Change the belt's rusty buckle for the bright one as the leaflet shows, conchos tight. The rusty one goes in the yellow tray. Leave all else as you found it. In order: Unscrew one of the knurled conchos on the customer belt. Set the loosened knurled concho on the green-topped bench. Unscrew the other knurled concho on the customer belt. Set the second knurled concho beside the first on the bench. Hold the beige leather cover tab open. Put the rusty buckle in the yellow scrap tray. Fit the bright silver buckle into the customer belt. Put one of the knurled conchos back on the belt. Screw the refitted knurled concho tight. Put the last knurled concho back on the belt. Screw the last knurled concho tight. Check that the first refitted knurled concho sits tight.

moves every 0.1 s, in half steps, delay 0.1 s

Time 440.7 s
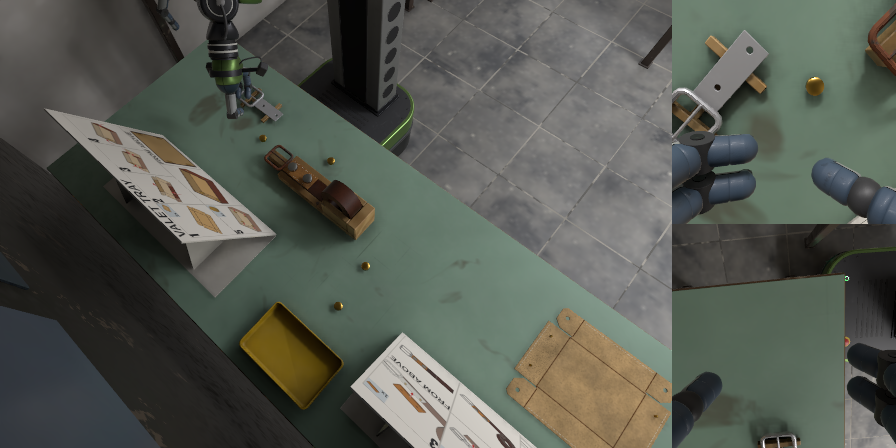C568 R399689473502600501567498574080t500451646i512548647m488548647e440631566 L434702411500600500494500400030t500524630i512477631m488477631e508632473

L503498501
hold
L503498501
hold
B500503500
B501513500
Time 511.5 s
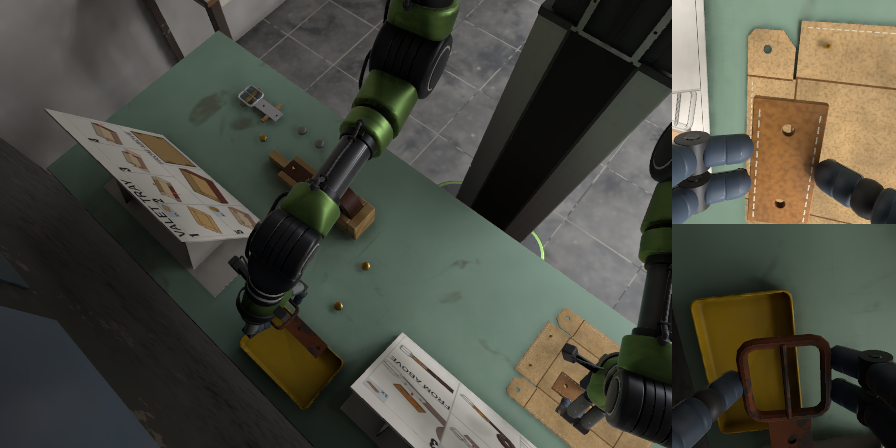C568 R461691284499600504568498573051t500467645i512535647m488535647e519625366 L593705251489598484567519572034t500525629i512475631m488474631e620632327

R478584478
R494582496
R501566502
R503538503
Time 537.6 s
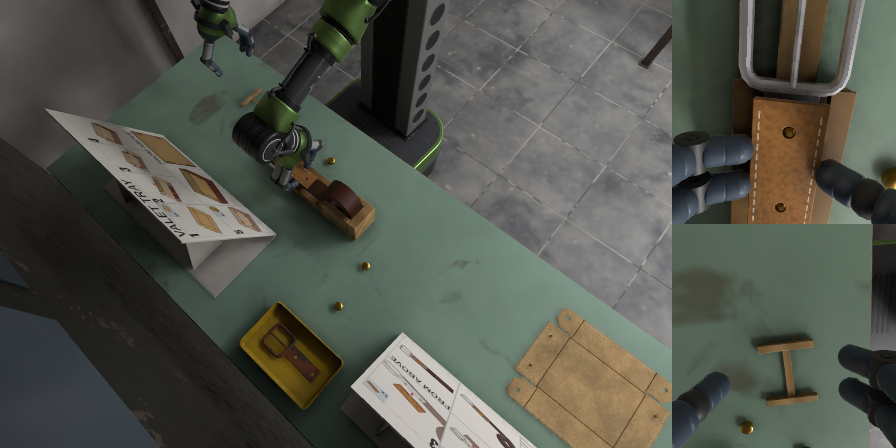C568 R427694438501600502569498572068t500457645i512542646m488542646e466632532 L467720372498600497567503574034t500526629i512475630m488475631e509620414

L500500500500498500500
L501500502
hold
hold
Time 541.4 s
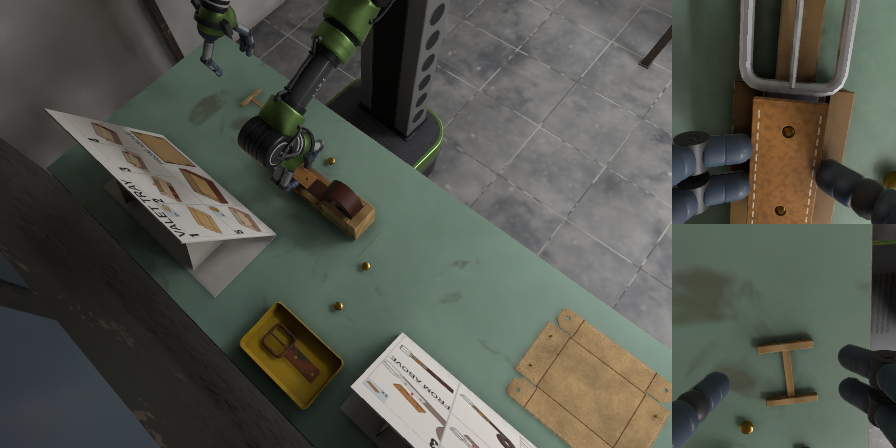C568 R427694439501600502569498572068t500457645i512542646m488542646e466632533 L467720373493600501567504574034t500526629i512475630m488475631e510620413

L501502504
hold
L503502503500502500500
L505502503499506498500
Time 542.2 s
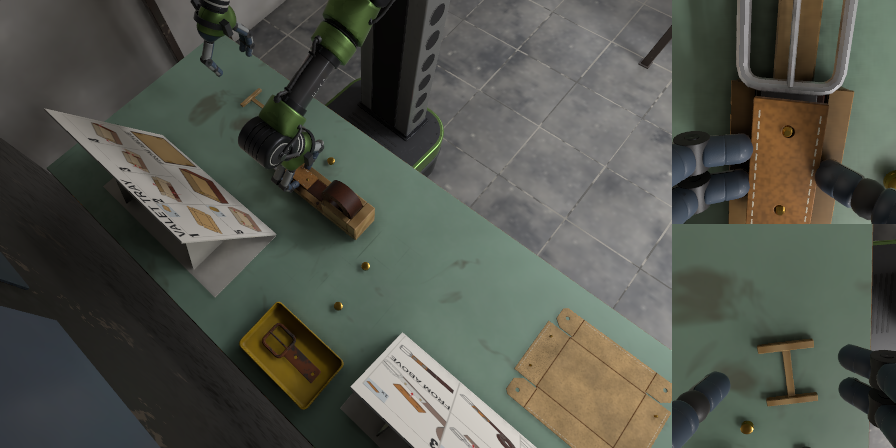C568 R427694438501600502569498572068t500457645i512542646m488542646e466632533 L467720373493600502567503574034t500526629i512475630m488474631e510620413

L501500502
hold
hold
Lt500498499i500502499m500502499
Lt500501500i500501500m500501500
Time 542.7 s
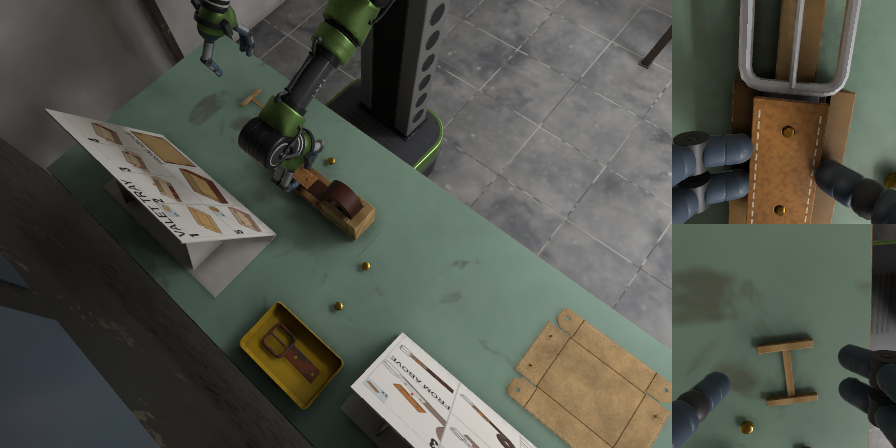C568 R427694439501600502569498572068t500457645i512542646m488542646e466632533 L467720373493600502566504575034t500526629i512475630m488474631e510620413

Lt500502500i500498500m500498500
Lt500503500i500497500m500497500
Lt500504500i500496500m500495500
Lt500505501i500496500
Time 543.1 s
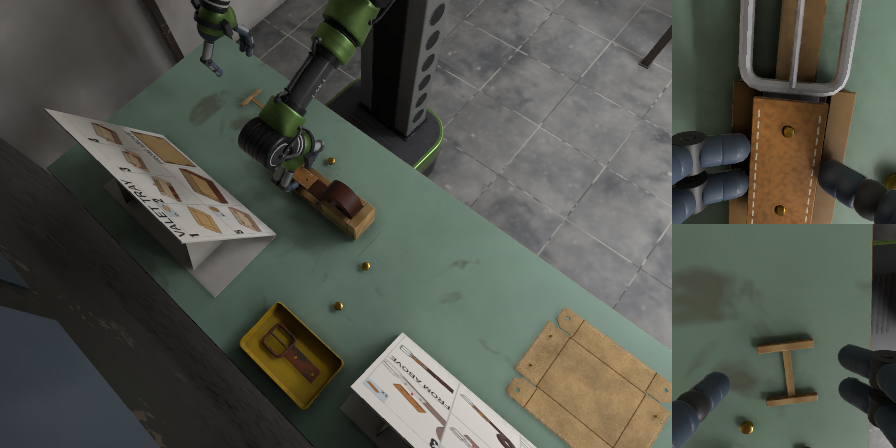C568 R427694438501600502569498572068t500457645i512542646m488542646e466632533 L467720373493600502566503575039t500528628i512472631m488472631e510620413

Lm500497500
Lt500504501
L501496502500498500500
L501486502500494500500t500503501
L500472513500478500500t500497501i500505500m500504499
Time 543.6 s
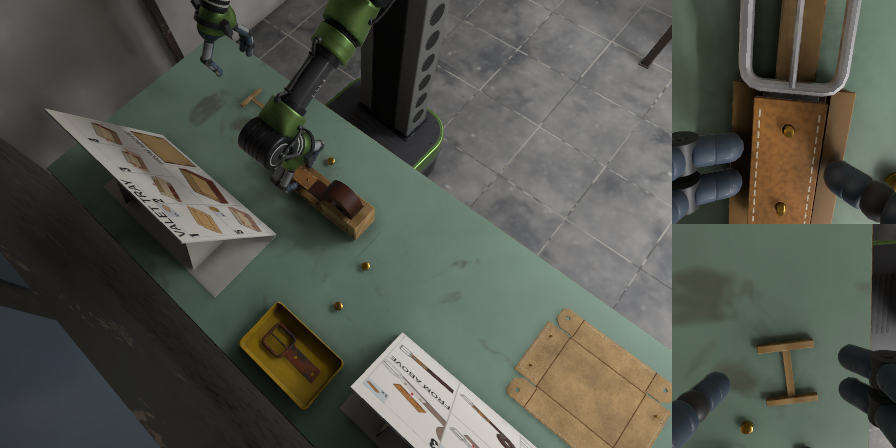C568 R427694438501600502569498572068t500457645i512542646m488542646e466632533 L467720373493600502566503575046t500532629i512469631m488469631e510620413

L499456530497452499500
L500454561497424499500t500495500i500505500m500505499
L499464597497398497500t500495500i500504500m500505500
L498478627499384496500t500499500i500501500m500501500
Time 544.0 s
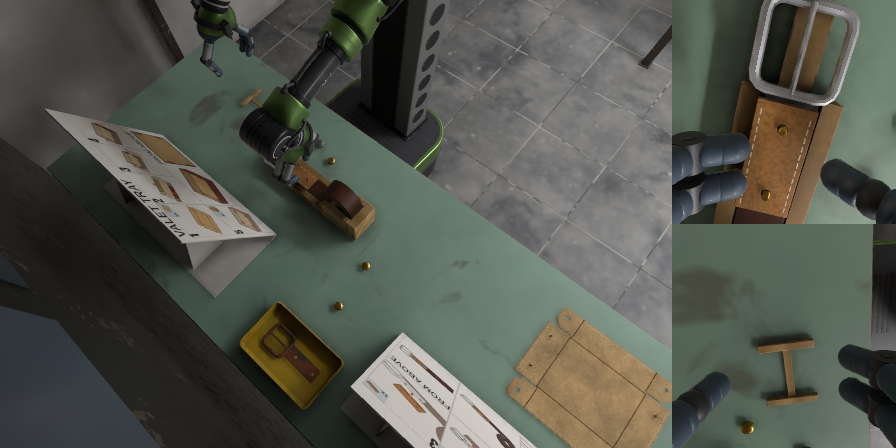C568 R427694438501600502569498572068t500457645i512542646m488542646e466632533 L467714378494600498543504590038t500528629i512474631m488473630e519626424

L498490644501374496500t500496498i500503499m500502499
L496506639503374495500t500499500i500501500m500501500
L496524620503374497500t500497499i500502499m500502499
L498536587504390499500t500499501i500501501m500502501
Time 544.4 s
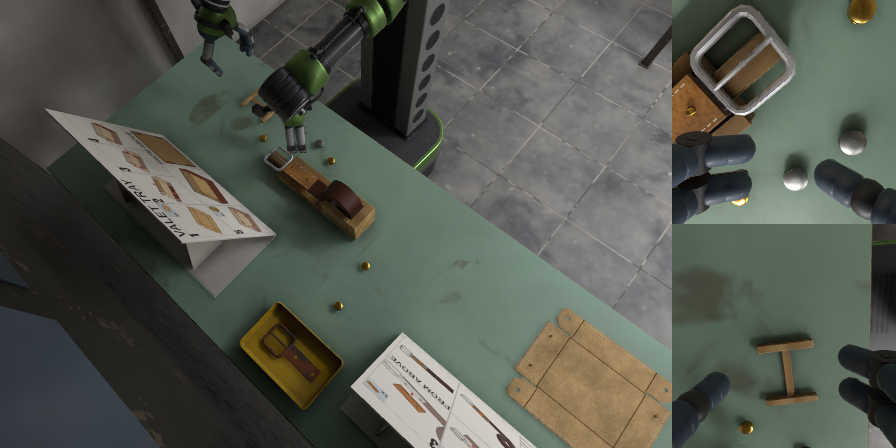C568 R428694439501600502569498573068t500457645i512542646m488542646e466632532 L466713399500600495477505597032t500525629i512476630m488475630e534632441

L498542551504412501500t500499500i500501500m500501500
L499534523503442501500t500501501i500500501m500499501
L501522508t500500501m500501500
L501510504
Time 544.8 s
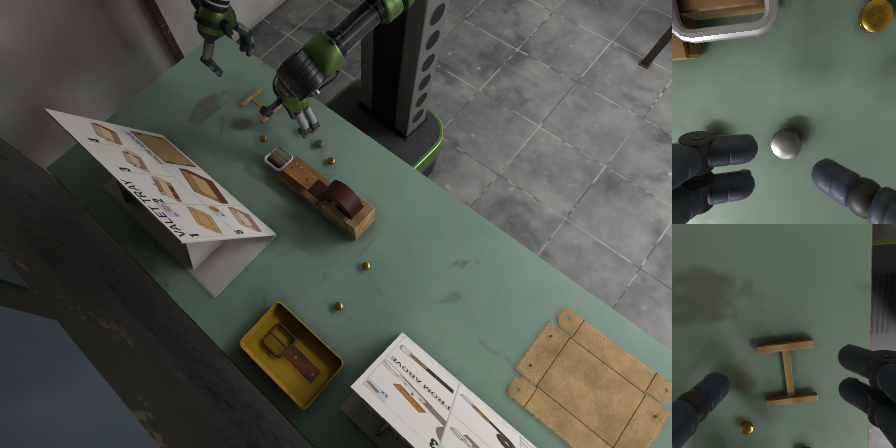C568 R427694439501600502569498573068t500457645i512542646m488542646e466632532 L466719407503600497435504576031t500524629i512477631m488476631e540632446

L501502502500496500500m500501500
L501500502
hold
hold
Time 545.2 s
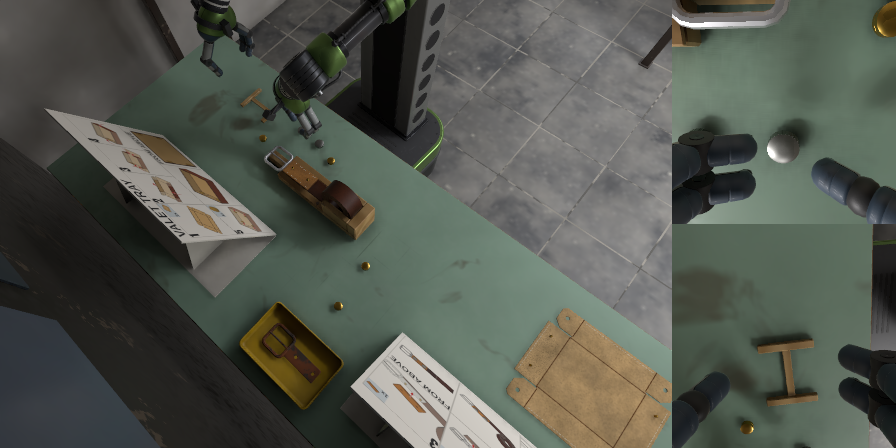C568 R427694439501600502569498572068t500457645i512542646m488542646e466632532 L466720408503600497433504574030t500524630i512477631m488477631e540632446

L501506502
L503516501
L503526503501500502500
L503532503
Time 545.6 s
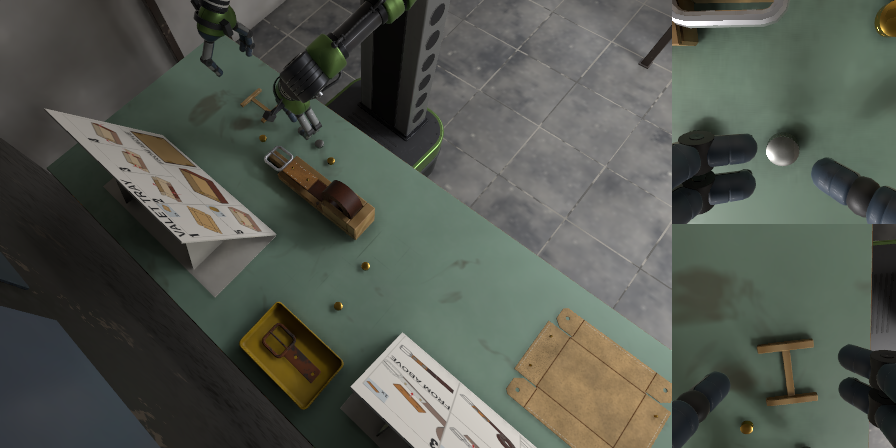C568 R427694439501600502569498573068t500457645i512542646m488542646e466632532 L466722408503600497433504574030t500524630i512477631m488477631e539632445

L501528504
L501522502t500495500i500505500m500504500
L501512502498500501500m500505500
Lt500494499i500506499m500505500
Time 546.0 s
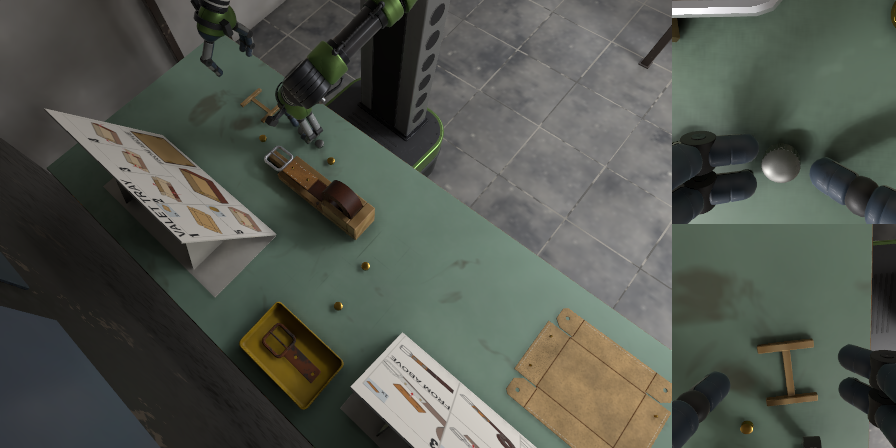C568 R427694439501600502569498572068t500457645i512542646m488542646e466632532 L466726408502600498433503574024t500521630i512480631m488480631e538632444

L503504501t500495500i500506500m500505500
Lt500495500i500505500m500505500
Lt500496500i500505500m500505500
Lt500501501i500503500m500501500
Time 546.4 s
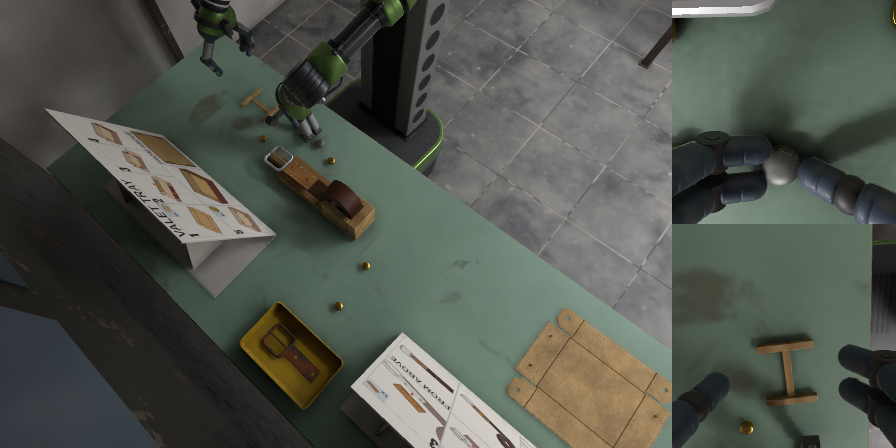C568 R427694439501600502569498572068t500457645i512542646m488542646e466632532 L466726408502600497433503574014t500516629i512485631m488484631e538632444

Lt500499499i500501499m500501499
Lt500497498i500502498m500502498
hold
Lt500497499
hold
Li500503499
L503500501
L503496501
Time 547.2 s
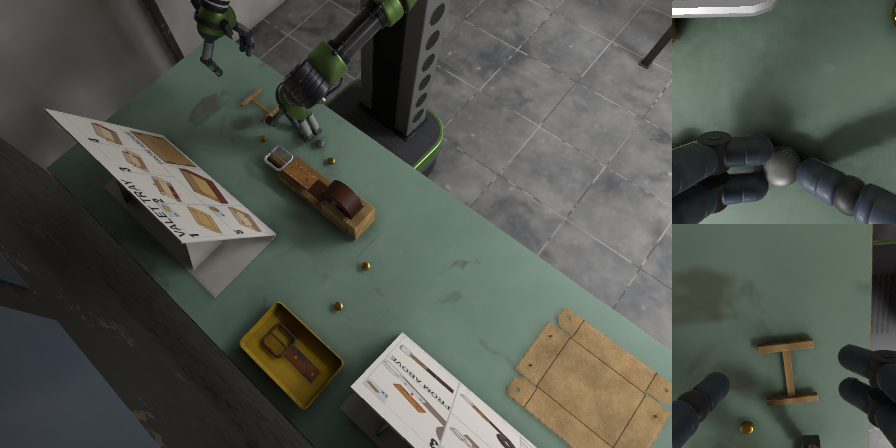C568 R427694439501600502569498572068t500457645i512542646m488542646e466632532 L466726408502600497433504574014t500516628i512485630m488485630e538632444

L503486501500492500500
L503468501500480500500
L500448494500458500500
L500432481501430502500
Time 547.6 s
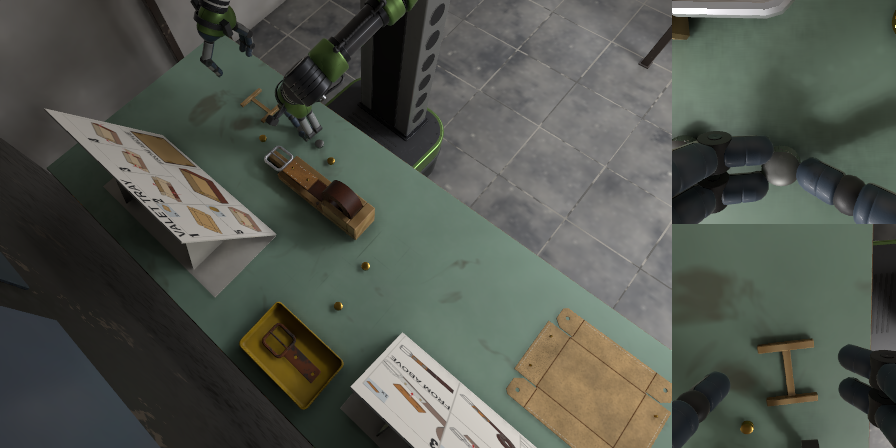C568 R427694438501600502569498573068t500457645i512542646m488542646e466632532 L466723408503600497426504567014t500516629i512485631m488484630e541632446

L495432453501404502500
L493444422501382502500
L490464394501372502500
L487484374499366503500
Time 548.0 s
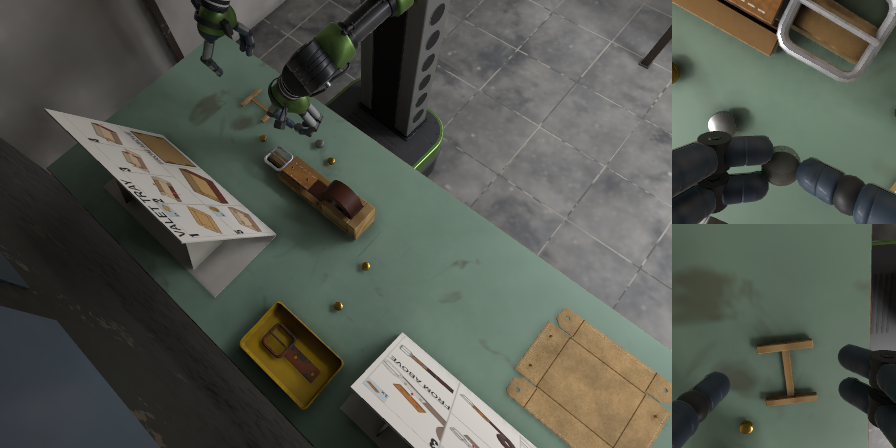C568 R428694439501600502569498573068t500457645i512542646m488542646e466632532 L465713397503600500401503515014t500516629i512485631m488484630e544632449

L486498376499374503500
L486510391497390503500
L491514423497416503500
L495516453496444501500
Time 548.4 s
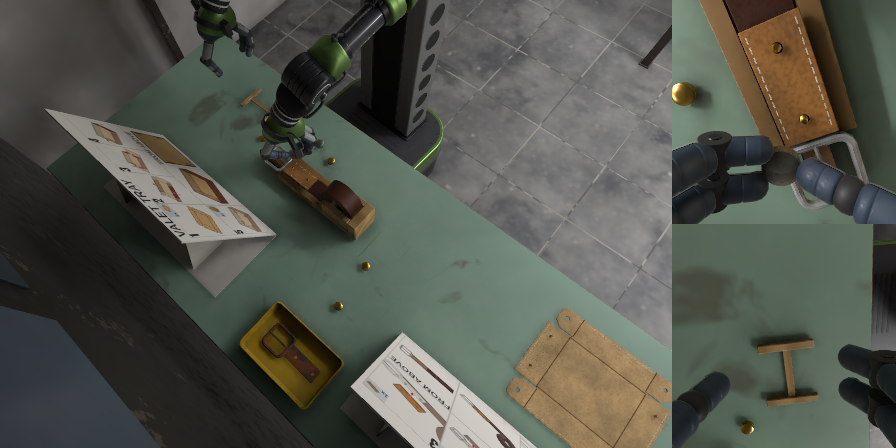C568 R427694438501600502569498572068t500457645i512542646m488542646e466632532 L463714379501600502412502452014t500516629i512485631m488484630e538632443

L497512480496470501500
L500508494
hold
hold
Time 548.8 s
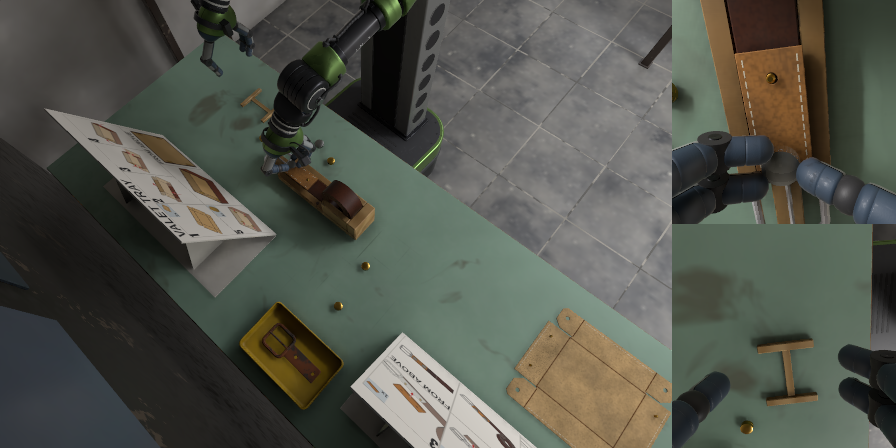C568 R427694439501600502569498573068t500457645i512542646m488542646e466632532 L463716376501600501419501441014t500516629i512485631m488484630e536632442

hold
L503502501
L503504501
L503506501
L501506502
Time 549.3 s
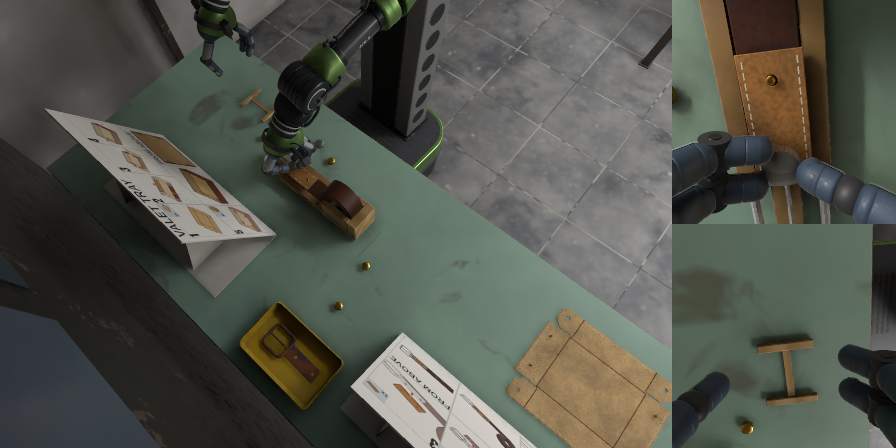C568 R427694438501600502569498572068t500457645i512542646m488542646e466632532 L463716376501600501419501441014t500516629i512485631m488484630e536632442

L501506502
L501506502
hold
hold
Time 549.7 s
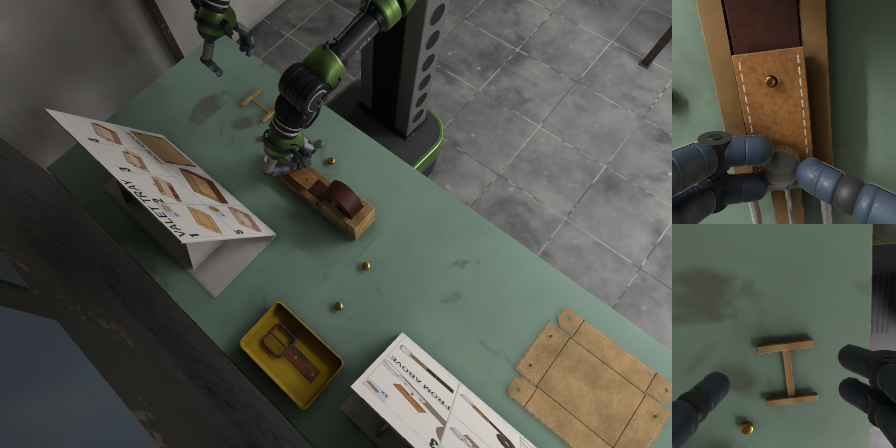C568 R427694438501600502569498572068t500457645i512542646m488542646e466632532 L463718376501600500419501441014t500516629i512485631m488484630e536632442

hold
L501500502501530497500t500496498i500504498m500503499
L501500502501562497500t500495498m500504499
L501500502500588500500
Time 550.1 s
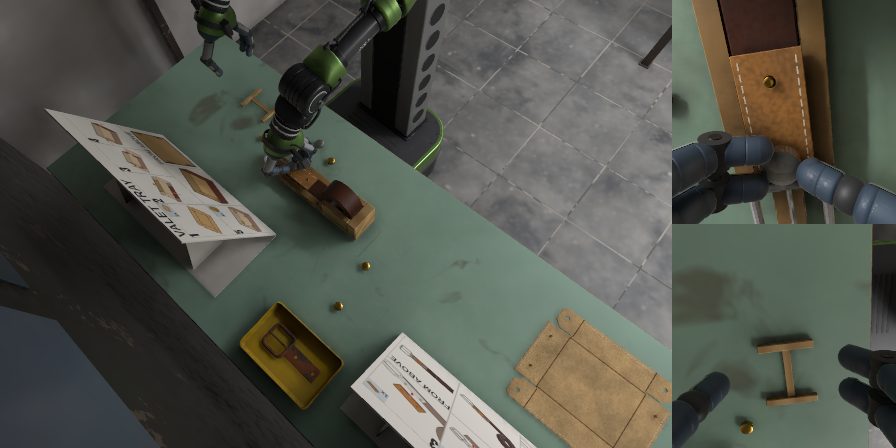C568 R427694439501600502569498572068t500457645i512542646m488542646e466632532 L463718376502600501413502451013t500516628i512486630m488485630e535632441

L501500502500610500500
L501500502501628502500
L499500503501642502500
L499500503501652502500
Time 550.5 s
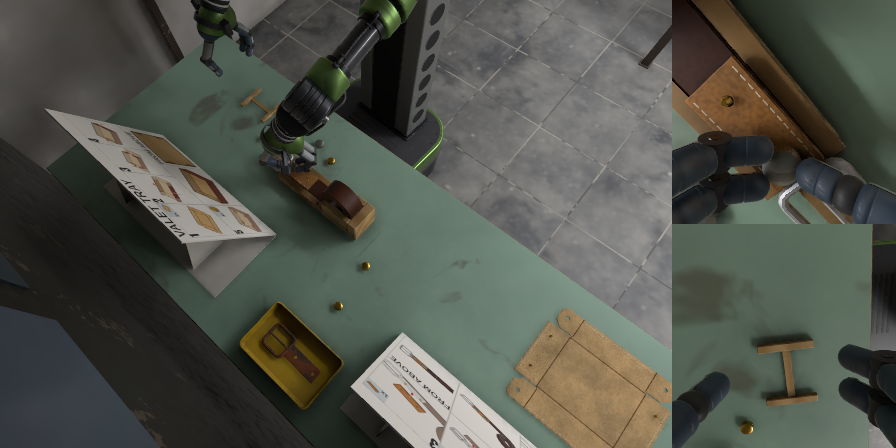C568 R427694439501600501569498572068t500457645i512542646m488542646e466632532 L463718376503600499401503515013t500515628i512486630m488485630e532631435

L499500503501654502500
L501500502503656501500
L501500502502656499500
L501500502502656499500
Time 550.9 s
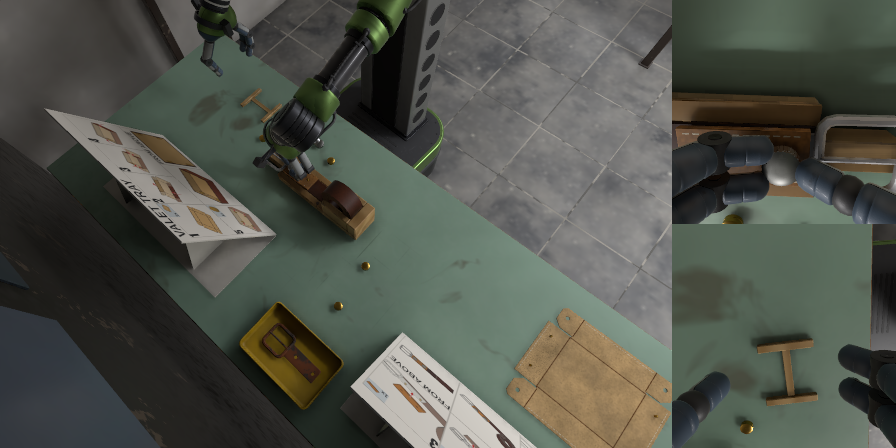C568 R428694439501600502569498573068t500457645i512542646m488542646e466632532 L463718377500600497447503585013t500515628i512486630m488485630e523627424

L501500502501656497500
L501498502501656497500
L501498502501656496500
L501498502501656496500
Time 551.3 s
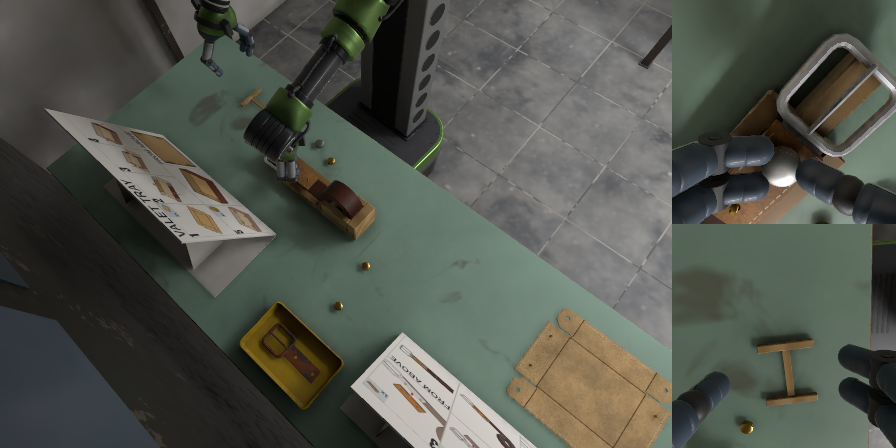C568 R428694438501600502569498573068t500457645i512542646m488542646e466632532 L463718377498600497530503595013t500515628i512486630m488485630e512622417

L501498502501656496500
L502498499501656496500
L502498499499656498500
L502500499497656499500
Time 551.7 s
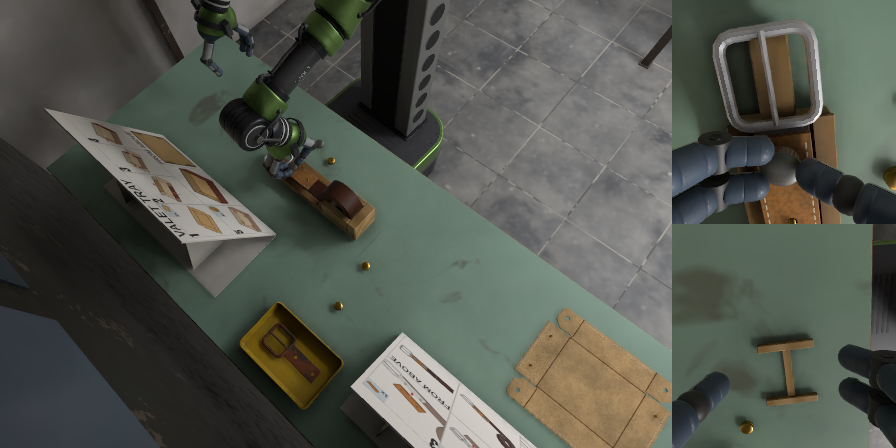C568 R427694438501600502569498573068t500457645i512542646m488542646e466632532 L463718377497600500592503539013t500515628i512486630m488485630e507621419

L500498500497656499500
L500498500495658497500
L500498500495658497500
L499500498496658499500
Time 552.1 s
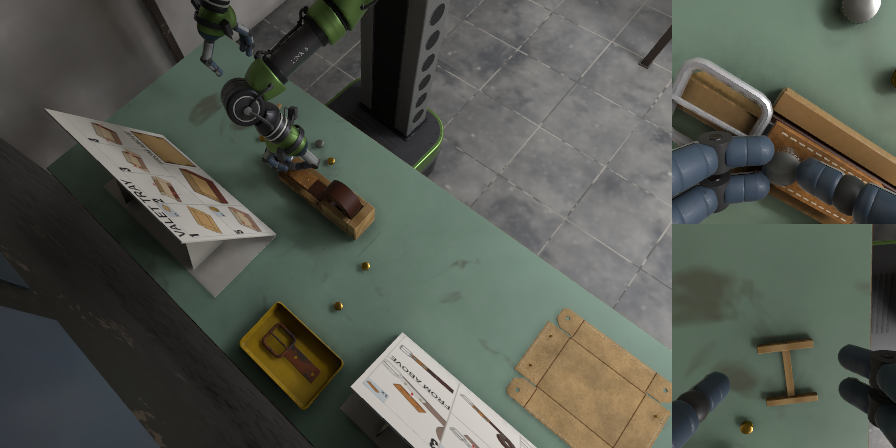C568 R427694439501600502569498572068t500457645i512542646m488542646e466632533 L463718377497600502589503455013t500515628i512486630m488485631e514626428

L499500498496656499500
L502498499496656499500
L502498499496654501500
L500500500496652501500
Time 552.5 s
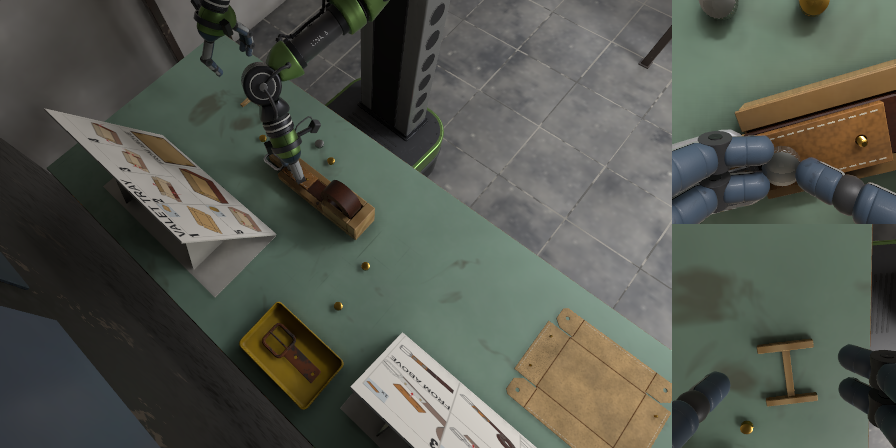C568 R427694439501600502569498572068t500457645i512542646m488542646e466632532 L463718377500600503523503403013t500515628i512486630m488485631e526630437

L500498500496640501500
L500498500494624502500
L500498500497610503500
L499498498497584503500t500498499i500502499m500502499
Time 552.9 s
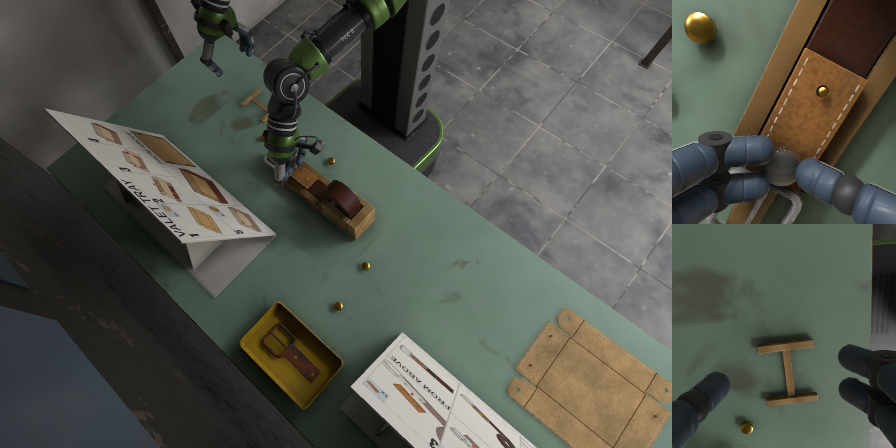C568 R427694438501600502569498572068t500457645i512542646m488542646e466632532 L463718377502600503452503412013t500515628i512486630m488485631e534632441

Lt500501500i500499500m500499500
L501498497497502503500t500502500i500498500m500498500
L502496499499456503500t500503500i500497500m500497500
L501492502500422500500t500504500i500496500m500496500
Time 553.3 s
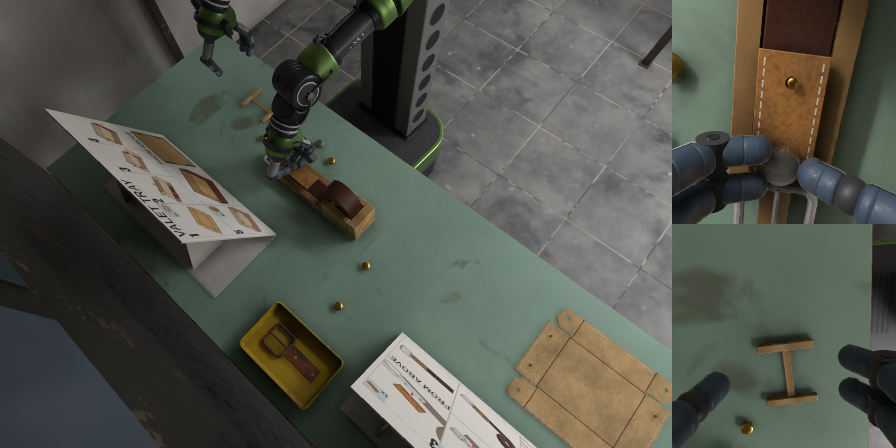C568 R427694439501600502569498572068t500457645i512542646m488542646e466632532 L463718376501600502441502419017t500517628i512484631m488483631e535632442

L501490502500396500500t500505500i500495500m500495500
L501490502498376501500t500504501
L500492500498360501500m500498500
L497494499497352499500
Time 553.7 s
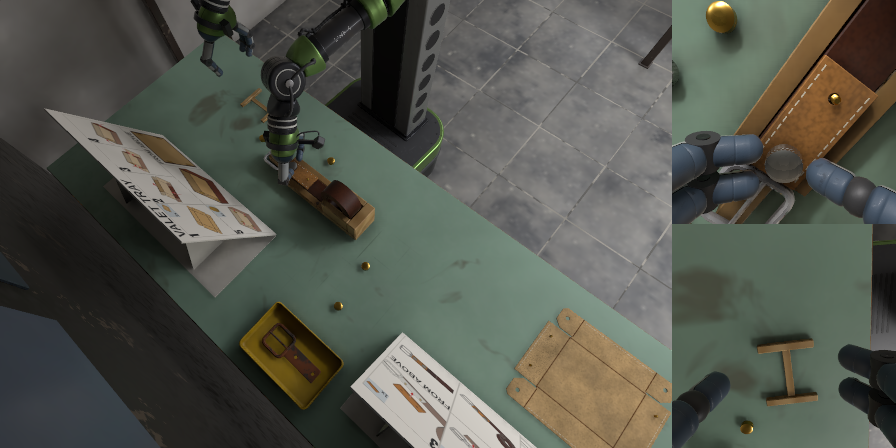C568 R427694438501600502569498572068t500457645i512542646m488542646e466632532 L463717377499600503500503400026t500522629i512479631m488479631e530631439

L497496499497348499500
L500498500499346498500
L500498500499344498500
L503496501501344497500
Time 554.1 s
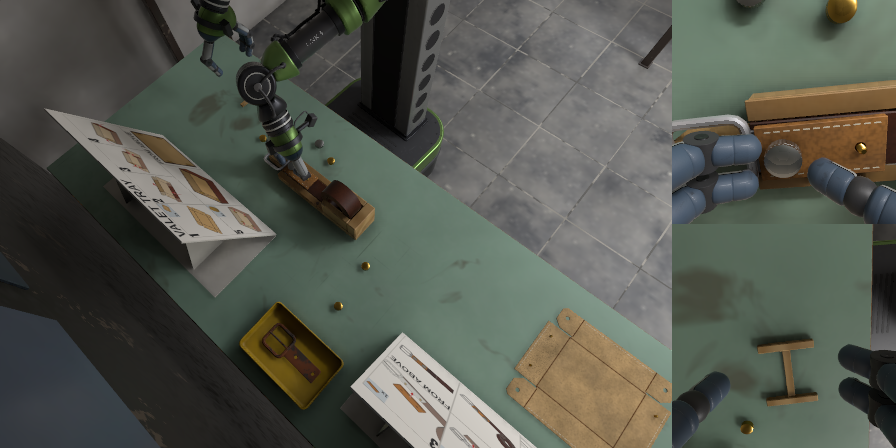C568 R427694438501600502569498572068t500457645i512542646m488542646e466632532 L463717376497600501576503435026t500522629i512479631m488479631e518628432

L503496501501344497500
L503496503504344499500
L503496503504344499500
L503498503504344501500
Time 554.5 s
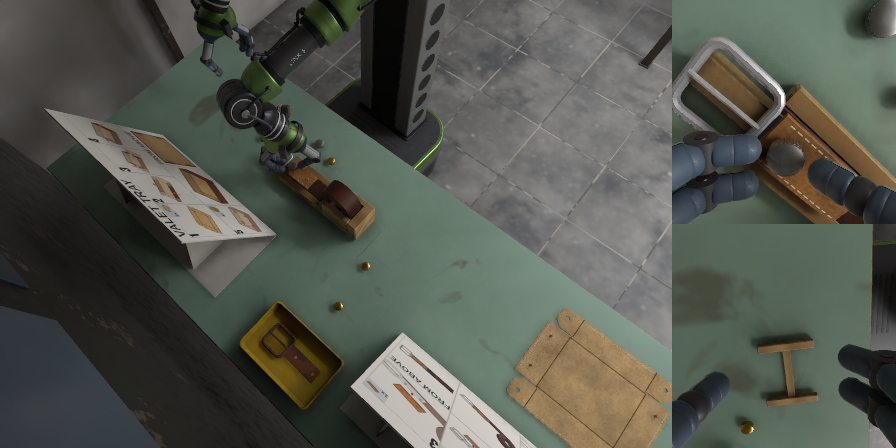C568 R427694439501600502569498572068t500457645i512542646m488542646e466632533 L463716376497600498599503516026t500522629i512479631m488479631e509622422

L501498504504346501500
L501498504503344501500
L501496502503344501500
L501496502503344501500
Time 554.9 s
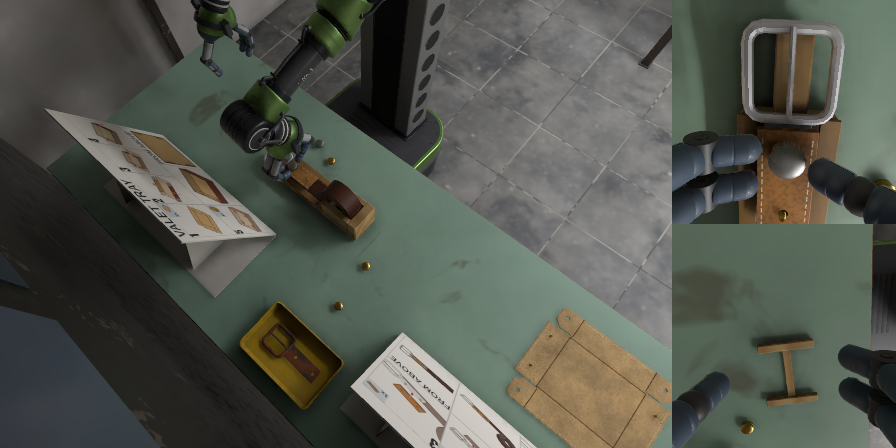C568 R427694438501600502569498572068t500457645i512542646m488542646e466632533 L463716376499600497552503585026t500522629i512479631m488479631e510621417

L501498502503344503500
L501498504503346503500
L501498502501344504500
L501498502501344502500
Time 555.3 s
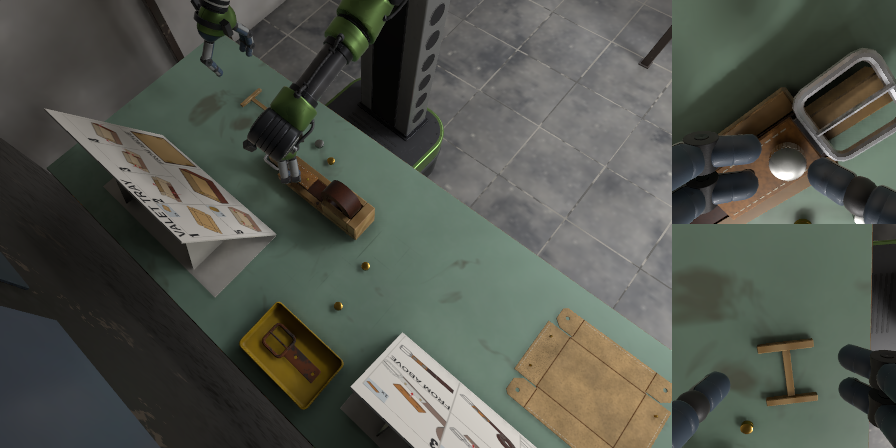C568 R427694438501600502569498572068t500457645i512542646m488542646e466632533 L463716376501600498469503595026t500522629i512479631m488479631e519626421

L501498502501344502500
L501498504499344503500
L501500504499346503500
L501504502497348503500
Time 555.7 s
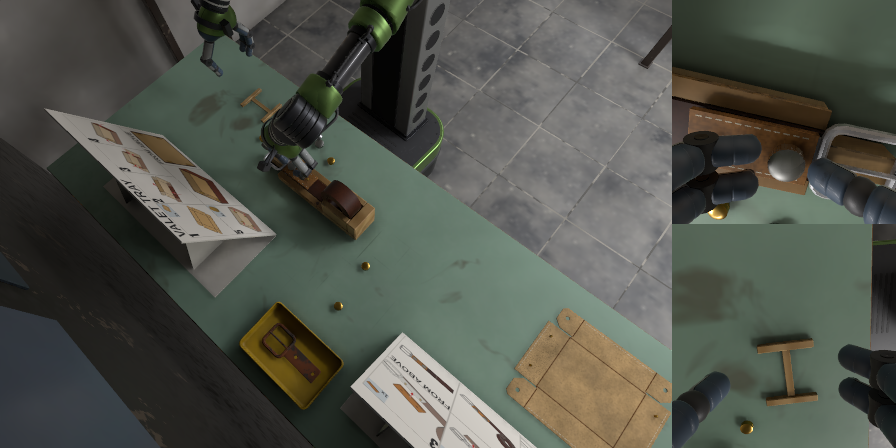C568 R427694438501600502569498572068t500457645i512542646m488542646e466632533 L463716376504600500407503538026t500522629i512479631m488479631e529630432

L498506501497356503500
L498504501497372503500
L498502501497386503500
L498500501495408504500t500495500i500505500m500505500
